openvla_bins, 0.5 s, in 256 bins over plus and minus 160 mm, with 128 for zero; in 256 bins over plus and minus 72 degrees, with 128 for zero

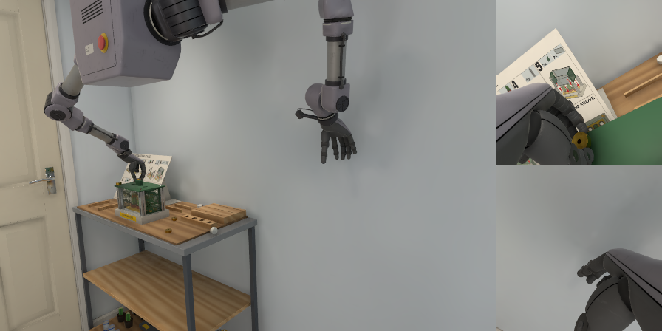R 279 -25 1043, 4 99 14, 66 -13 74, 96, tips 15 -12 123, 26 105 124, 5 106 125, -16 106 122, -40 102 103. L -566 66 1612, 3 99 14, -52 13 -84, 19, tips 15 -30 124, 22 -63 125, 5 -65 125, -12 -43 56, -28 -40 51. Base. Camera 453, -4 -99 -14

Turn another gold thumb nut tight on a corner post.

128 128 128 128 128 128 255 128 128 128 128 128 128 128 128 128 128 128 128 128 128 128 127 128 128 130 186 136 11 128 128 127 129 127 128 128 128 128 128 128 128 128 128 128 128 128 128
